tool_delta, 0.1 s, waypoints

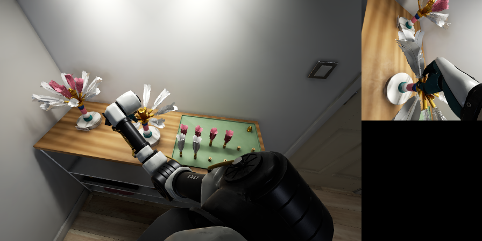R -235 549 536, 19 96 18, -69 0 72, 0, tips 15 37 124, 16 58 125, 7 44 66, -10 42 59, -21 41 53. Base. Head -46 46. Camera 1552, 0 72 69, 100 0 0

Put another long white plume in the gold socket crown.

R499488501493500474500t500505499i501495499m500500499r500500500l500500499 B500500500 E502501
